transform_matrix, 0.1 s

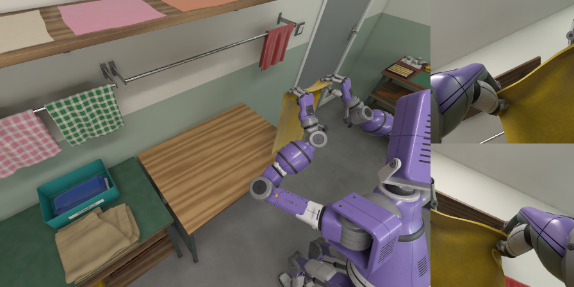R 568 -144 530, 92 37 -7, 8 0 100, 0, tips 17 47 121, 23 57 126, 3 53 123, -12 50 122. L 568 31 531, 99 -7 -8, -8 1 -100, 0, tips 15 -41 124, 22 -50 126, 4 -48 125, -13 -47 122. Base. Camera 66 687 1052, 57 -32 -75, -47 -88 2
right matrix: -0.373 0.080 0.924 0.568 0.927 0.001 0.375 -0.144 0.030 0.997 -0.075 0.530; gripper: 0.000; thumb: 0.017 0.047 0.121; index: 0.023 0.057 0.126; middle: 0.003 0.053 0.123; ring: -0.012 0.050 0.122
left matrix: -0.072 -0.081 0.994 0.568 -0.997 0.006 -0.072 0.031 0.000 -0.997 -0.081 0.531; gripper: 0.000; thumb: 0.015 -0.041 0.124; index: 0.022 -0.050 0.126; middle: 0.004 -0.048 0.125; ring: -0.013 -0.047 0.122
base: 0.000 0.000 0.000

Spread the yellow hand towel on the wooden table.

right matrix: -0.373 0.081 0.924 0.568 0.928 0.000 0.374 -0.144 0.030 0.997 -0.075 0.530; thumb: 0.020 0.074 0.106; index: 0.019 0.034 0.115; middle: 0.004 0.045 0.119
left matrix: -0.073 -0.081 0.994 0.568 -0.997 0.006 -0.072 0.032 -0.001 -0.997 -0.082 0.531; thumb: 0.020 -0.078 0.102; index: 0.018 -0.026 0.112; middle: 0.005 -0.036 0.118
base: 0.003 0.025 -0.037
